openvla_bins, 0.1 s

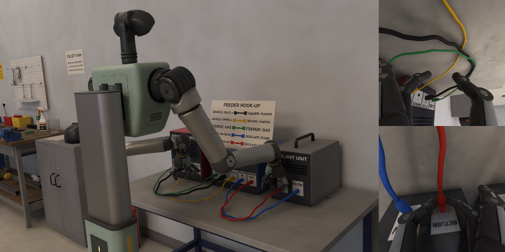R 432 301 1756, 27 86 44, -72 -13 68, 13, tips 0 -16 144, 23 78 145, 0 15 146, -23 77 146. L -43 274 1953, -5 84 54, -97 8 -21, 42, tips 0 31 145, 23 -100 131, 0 -29 146, -23 -103 129. Base. Camera 680, -7 -99 -16

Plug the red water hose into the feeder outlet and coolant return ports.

128 128 128 128 128 128 27 128 128 128 128 128 128 128 129 128 128 128 128 128 128 128 128 128 128 85 128 128 128 128 128 128 128 128 128 128 128 128 128 128 128
